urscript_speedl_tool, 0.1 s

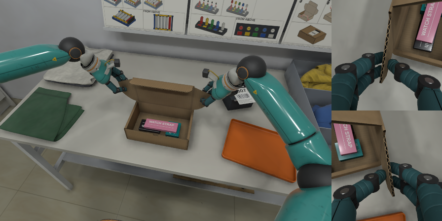R 140 505 497, -34 85 40, 43 -24 87, 0, tips 0 -9 146, 12 8 148, -12 10 148. L -170 509 565, 49 84 23, 4 24 -97, 0, tips 0 9 146, 12 -7 147, -12 -9 148. Base. Camera 1477, 0 76 65, 100 1 0

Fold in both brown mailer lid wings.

speedl(in_tool([0.001, -0.075, 0.000, -0.51, 0.11, 0.97]), a=5) # right
rq_move(255) # right
set_thumb([0.000, 0.072, -0.038]) # right
set_index([0.000, -0.064, -0.021]) # right
set_middle([0.000, -0.059, -0.025]) # right
speedl(in_tool([-0.010, 0.073, -0.004, 0.56, 0.18, -0.95]), a=5) # left
rq_move(255) # left
set_thumb([0.000, -0.070, -0.043]) # left
set_index([0.000, 0.052, -0.024]) # left
set_middle([0.000, 0.062, -0.031]) # left
set_base([0.000, 0.000, 0.00])
